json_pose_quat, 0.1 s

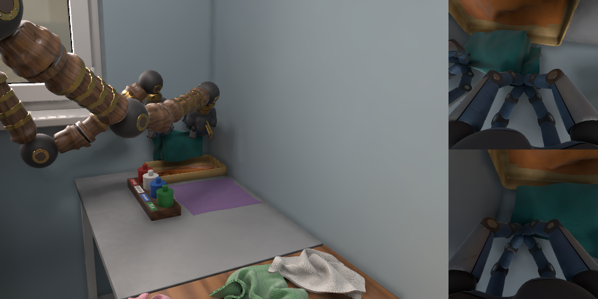R 893 241 930, 31 66 -69, -60 70 40, 8, tips 0 -15 175, 13 -2 174, -1 12 174, -12 0 173. L 731 276 947, 39 51 -77, -72 -35 -60, 6, tips 0 14 175, 13 2 175, -1 -11 174, -12 0 176. Base. Camera -47 -1023 1341, 63 72 -30, 76 -65 3
{"right": {"position": [0.893, 0.241, 0.930], "rotation": [0.259, -0.251, 0.884, 0.298], "gripper": 0.008, "thumb": [0.000, -0.015, 0.175], "index": [0.013, -0.002, 0.174], "middle": [-0.001, 0.012, 0.174], "ring": [-0.012, 0.000, 0.173]}, "left": {"position": [0.731, 0.276, 0.947], "rotation": [0.337, -0.821, 0.458, -0.052], "gripper": 0.006, "thumb": [0.000, 0.014, 0.175], "index": [0.013, 0.002, 0.175], "middle": [-0.001, -0.011, 0.174], "ring": [-0.012, 0.000, 0.176]}, "base": [0.000, 0.000, 0.000]}

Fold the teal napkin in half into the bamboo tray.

{"right": {"position": [0.892, 0.240, 0.930], "gripper": 0.000, "thumb": [0.000, -0.014, 0.174], "index": [0.008, 0.000, 0.171], "middle": [0.000, 0.008, 0.171], "ring": [-0.008, 0.000, 0.171]}, "left": {"position": [0.731, 0.275, 0.947], "gripper": 0.000, "thumb": [0.000, 0.011, 0.173], "index": [0.005, 0.000, 0.171], "middle": [0.000, -0.005, 0.171], "ring": [-0.004, 0.000, 0.171]}}
